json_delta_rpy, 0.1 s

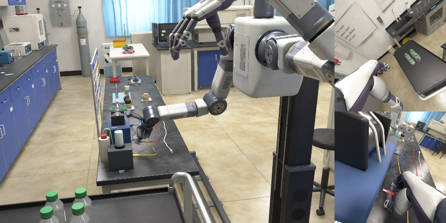R 525 -382 33, 30 -1 -95, -5 -100 0, 1, tips 19 35 107, 18 57 108, 6 44 64, -10 42 57, -22 42 52. L 383 434 604, 0 0 -100, -100 0 0, 96, tips 15 12 123, 21 -106 124, 4 -106 125, -13 -107 122, -28 -104 102. Base. Camera 555 1208 725, -11 -94 -32, -99 13 -3

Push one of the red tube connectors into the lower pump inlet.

{"right": {"position": {"x": -4.1, "y": 0.0, "z": -2.0}, "rotation": {"roll": 0.0, "pitch": -0.4, "yaw": 0.5}, "grip": 0.00}}
